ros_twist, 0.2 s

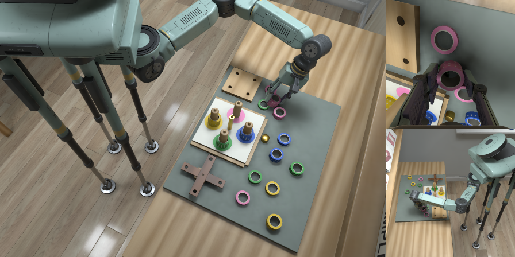R 707 -51 913, -29 -11 -95, 94 -23 -26, 44. Base. Camera 419 -686 1819, -2 48 -88, 100 3 0

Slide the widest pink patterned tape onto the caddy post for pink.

twist: {linear: {x: -0.012, y: -0.005, z: 0.121}, angular: {x: 0.11, y: -0.24, z: 0.00}}
gripper: {position: 0.039}
cmd_vel: {linear: {x: 0.000, y: 0.000}, angular: {z: 0.00}}
